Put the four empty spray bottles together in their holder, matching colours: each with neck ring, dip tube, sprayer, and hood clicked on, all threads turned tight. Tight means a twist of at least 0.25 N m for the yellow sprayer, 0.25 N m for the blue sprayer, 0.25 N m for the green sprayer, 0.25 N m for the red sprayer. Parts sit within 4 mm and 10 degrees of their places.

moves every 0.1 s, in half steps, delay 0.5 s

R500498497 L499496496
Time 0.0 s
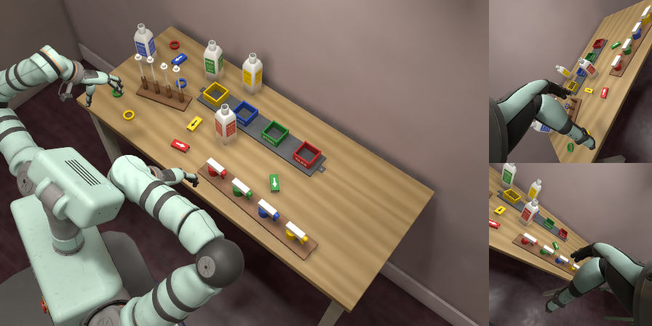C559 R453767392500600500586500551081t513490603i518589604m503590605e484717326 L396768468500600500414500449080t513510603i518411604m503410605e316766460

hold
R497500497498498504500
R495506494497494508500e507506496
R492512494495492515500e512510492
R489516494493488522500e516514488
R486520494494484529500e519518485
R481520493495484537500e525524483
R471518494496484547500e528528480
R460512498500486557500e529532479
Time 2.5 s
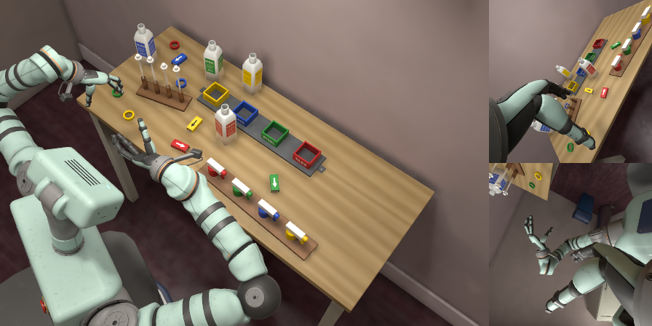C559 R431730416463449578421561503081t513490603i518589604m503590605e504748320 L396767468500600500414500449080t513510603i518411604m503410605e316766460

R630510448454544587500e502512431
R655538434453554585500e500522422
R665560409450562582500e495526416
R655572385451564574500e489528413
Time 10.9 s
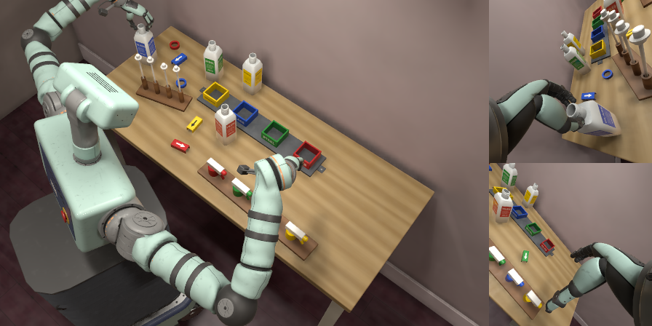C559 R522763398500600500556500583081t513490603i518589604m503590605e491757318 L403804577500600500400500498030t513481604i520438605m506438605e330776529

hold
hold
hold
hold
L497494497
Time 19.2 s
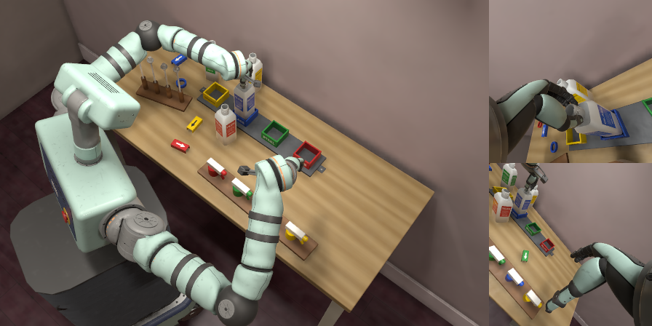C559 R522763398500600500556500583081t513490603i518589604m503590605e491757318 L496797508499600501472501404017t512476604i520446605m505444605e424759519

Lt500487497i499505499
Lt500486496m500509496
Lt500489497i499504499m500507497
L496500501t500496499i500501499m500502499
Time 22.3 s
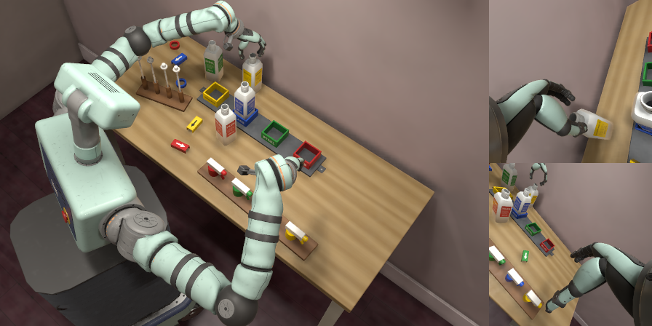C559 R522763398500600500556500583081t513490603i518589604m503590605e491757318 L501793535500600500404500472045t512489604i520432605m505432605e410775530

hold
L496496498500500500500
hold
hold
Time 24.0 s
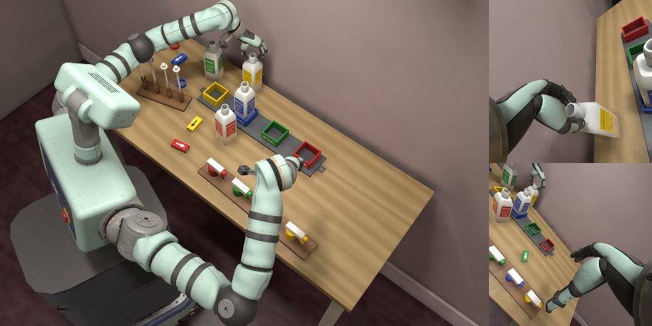C559 R522763398500600500556500583081t513490603i518589604m503590605e491757318 L503804542500600500400500498030t513481604i520438605m505438604e411781529

Lt500489500i500511500m500512499
Lt500489500i500511500m500511500
Lt500497500i500501500m500501500
Lt501492498i499501499m500502498
Lt501486495i499504498m500505497
Li499506498m500507497
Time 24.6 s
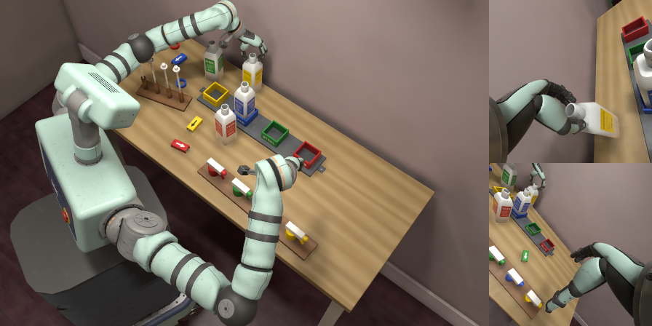C559 R522763398500600500556500583081t513490603i518589604m503590605e491757318 L503804542500600500400500498033t513483604i520438605m505438605e411781529

Lt501487496i499508498m500508497
hold
hold
L496488498
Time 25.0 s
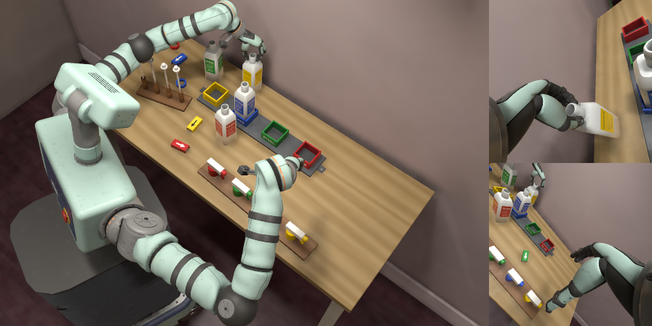C559 R522763398500600500556500583081t513490603i518589604m503590605e491757318 L503804542500600500400500498020t513477604i520444605m505444605e411781529

L496472498
L488458495
L472450490
L456446483
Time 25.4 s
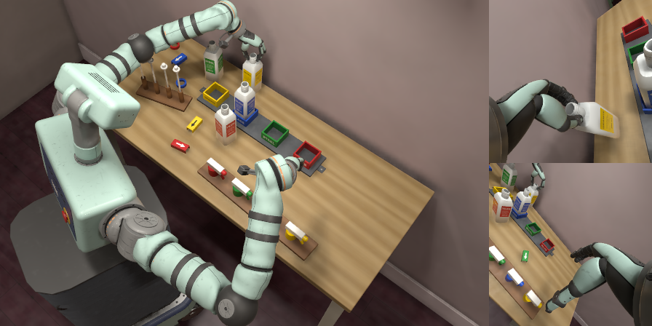C559 R522763398500600500556500583081t513490603i518589604m503590605e491757318 L503804542500600500400500498017t513475604i520445605m506445605e411781529

L440446478
L428454473499500501500
L420464470
L417474467
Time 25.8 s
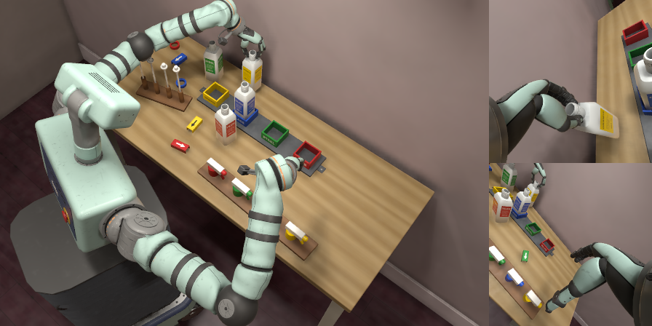C559 R522763398500600500556500583081t513490603i518589604m503590605e491757318 L502799541500600500400500498017t513475604i520446605m506445604e410779529

L418486469499500501500
L432500475
L450516480
L470518487
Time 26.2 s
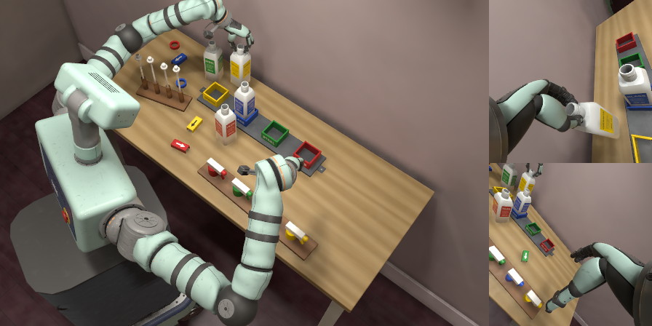C559 R522763398500600500556500583081t513490603i518589604m503590605e491757318 L490789537501600500400501498017t513475604i520446605m506445604e400775535

hold
L496500498
hold
hold
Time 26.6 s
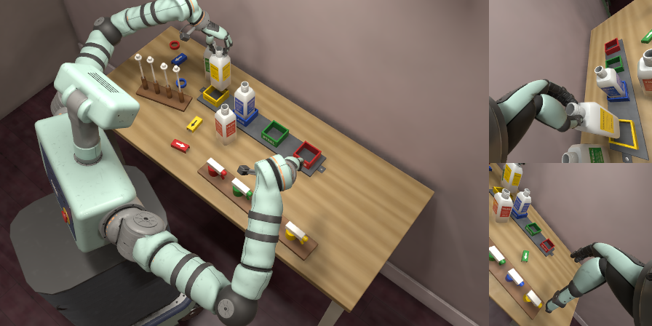C559 R522763398500600500556500583081t513490603i518589604m503590605e491757318 L474786531501600501400501498017t513475604i520446605m506445604e384773539

hold
hold
hold
hold
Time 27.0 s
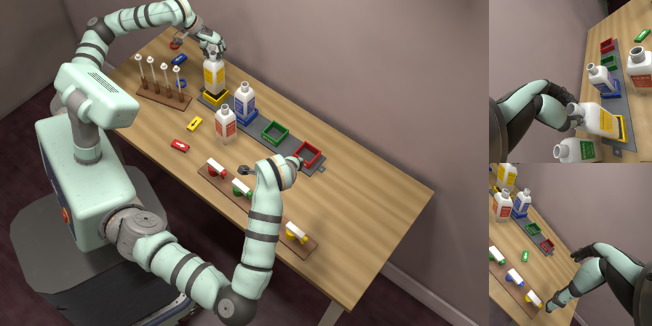C559 R522763398500600500556500583081t513490603i518589604m503590605e491757318 L470789529500600500400500498017t513475604i520446605m506445604e380774540

hold
L499496499
hold
L499498499
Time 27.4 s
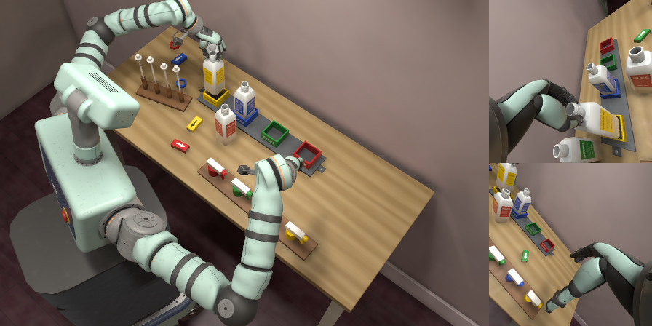C559 R522763398500600500556500583081t513490603i518589604m503590605e491757318 L470789529500600500400500498017t513475604i520446605m506445604e380774540

hold
hold
L497506500499498499500
L497516500499496499500
L497520500e499522499
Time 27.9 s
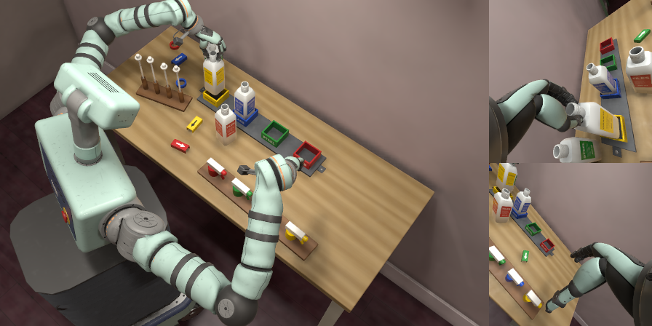C559 R522763398500600500556500583081t513490603i518589604m503590605e491757318 L470789529500600500400500498017t513475604i520446605m506445604e380774540

L497520500
L499526499
L499534499
L497530500
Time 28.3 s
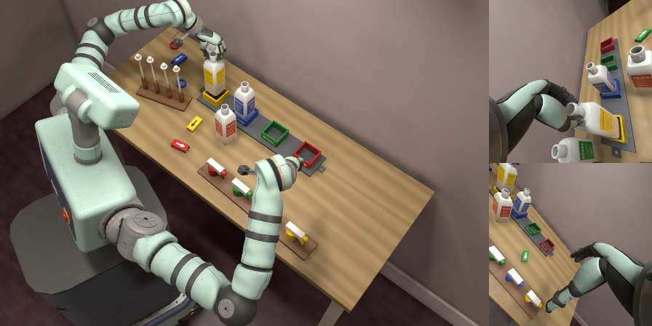C559 R522763398500600500556500583081t513490603i518589604m503590605e491757318 L470791529500600499400500497017t513475604i520446605m506445604e380774540

L497522500
L499514499
L499506499
hold
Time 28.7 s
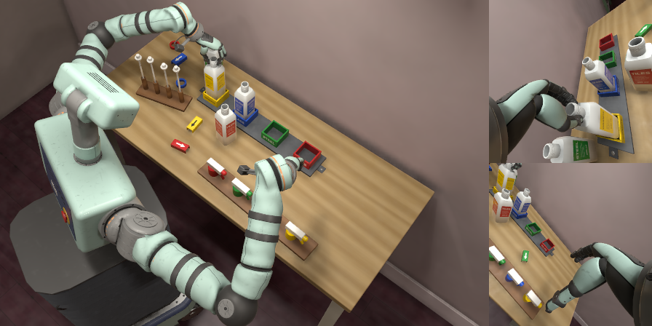C559 R522763398500600500556500583081t513490603i518589604m503590605e491757318 L470797529501600499400500496017t513475604i520446605m506445604e379778539

hold
L497500500t500490497i499505498m499506498
Lt500496499i500502499m500502499
Lt500501500i500499500m500499500
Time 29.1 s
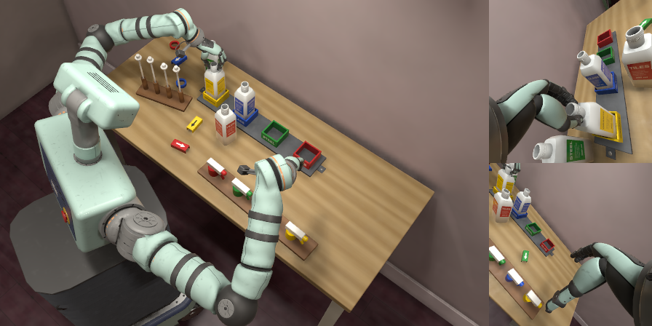C559 R522763398500600500556500583081t513490603i518589604m503590605e491757318 L470802529501600499400500496017t513475604i520446605m506445604e378781539

Lt500501500i500499500
L499496499t500502500i500498500m500498500
L499490499t500502500i500497500m500497500
L499474499t500506500i500494500m500494500
L497460503t500511500i500489500m500489500
L496456517m500491501
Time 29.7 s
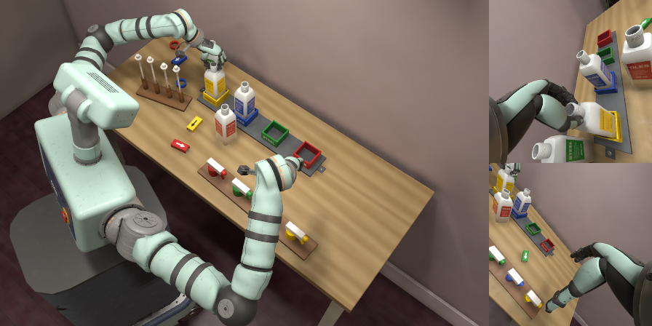C559 R522763398500600500556500583081t513490603i518589604m503590605e491757318 L470802529501600499400501496019t513477604i520445605m505444604e377782539

L495460537
L492476560500502500500
L490492579t500502501
L490504584
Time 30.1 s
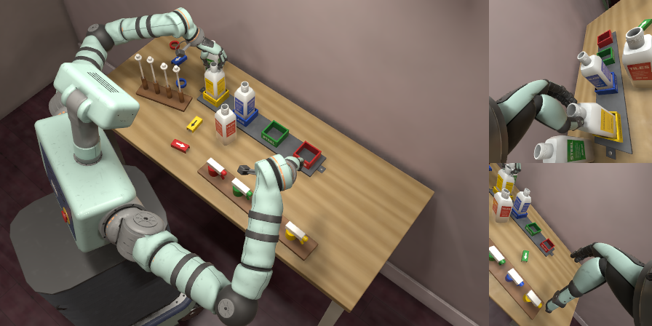C559 R522763398500600500556500583081t513490603i518589604m503590605e491757318 L470800529500600499400500496026t513480604i520441605m505441605e378780539

L491510577503502500500
L494518559
L495524539
L496516520
